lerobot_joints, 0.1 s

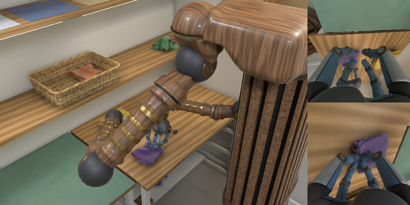R joints -25 0 8 87 21 -82 -30, 519 -3 29, 0 37 -93, 71 65 26, 7, tips 0 -12 179, 18 1 177, 2 14 180, -15 1 180. L joints 78 56 -123 114 42 -58 -82, 542 224 158, 26 -25 -93, 68 73 -1, 34, tips 0 27 179, 26 0 179, 0 -27 179, -27 0 179. Torso joints 580. Base. Camera -402 918 1196, 59 -59 -55, -72 -69 -3
{"right_j1.pos": -24.7, "right_j2.pos": 0.5, "right_j3.pos": 8.1, "right_j4.pos": 87.2, "right_j5.pos": 21.3, "right_j6.pos": -81.6, "right_j7.pos": -30.3, "right_grip.pos": 4, "right_thumb_x.pos": 0.0, "right_thumb_y.pos": -12.3, "right_thumb_z.pos": 178.6, "right_index_x.pos": 17.6, "right_index_y.pos": 0.7, "right_index_z.pos": 177.5, "right_middle_x.pos": 1.9, "right_middle_y.pos": 14.4, "right_middle_z.pos": 179.6, "right_ring_x.pos": -14.6, "right_ring_y.pos": 0.9, "right_ring_z.pos": 179.6, "left_j1.pos": 78.1, "left_j2.pos": 55.7, "left_j3.pos": -122.7, "left_j4.pos": 113.8, "left_j5.pos": 42.1, "left_j6.pos": -58.4, "left_j7.pos": -81.6, "left_grip.pos": 18, "left_thumb_x.pos": 0.0, "left_thumb_y.pos": 27.0, "left_thumb_z.pos": 179.0, "left_index_x.pos": 26.3, "left_index_y.pos": 0.4, "left_index_z.pos": 179.3, "left_middle_x.pos": 0.1, "left_middle_y.pos": -26.9, "left_middle_z.pos": 179.2, "left_ring_x.pos": -26.9, "left_ring_y.pos": -0.1, "left_ring_z.pos": 178.7, "t1.pos": 579.8, "forward.pos": 0.0, "left.pos": 0.0, "turn_left.pos": 0.0}

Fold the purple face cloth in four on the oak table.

{"right_j1.pos": -24.8, "right_j2.pos": 0.7, "right_j3.pos": 7.9, "right_j4.pos": 86.7, "right_j5.pos": 21.2, "right_j6.pos": -81.3, "right_j7.pos": -30.2, "right_grip.pos": 0, "right_thumb_x.pos": 0.0, "right_thumb_y.pos": 18.4, "right_thumb_z.pos": 155.9, "right_index_x.pos": -22.1, "right_index_y.pos": 0.4, "right_index_z.pos": 145.6, "right_middle_x.pos": -0.2, "right_middle_y.pos": -30.2, "right_middle_z.pos": 142.3, "right_ring_x.pos": 31.5, "right_ring_y.pos": 0.1, "right_ring_z.pos": 141.6, "left_j1.pos": 78.1, "left_j2.pos": 55.8, "left_j3.pos": -122.7, "left_j4.pos": 113.8, "left_j5.pos": 42.2, "left_j6.pos": -58.4, "left_j7.pos": -81.6, "left_grip.pos": 17, "left_thumb_x.pos": 0.0, "left_thumb_y.pos": 27.0, "left_thumb_z.pos": 178.9, "left_index_x.pos": 26.5, "left_index_y.pos": 0.4, "left_index_z.pos": 179.3, "left_middle_x.pos": 0.1, "left_middle_y.pos": -27.0, "left_middle_z.pos": 179.2, "left_ring_x.pos": -27.0, "left_ring_y.pos": -0.1, "left_ring_z.pos": 178.7, "t1.pos": 579.6, "forward.pos": 0.0, "left.pos": 0.0, "turn_left.pos": 0.0}
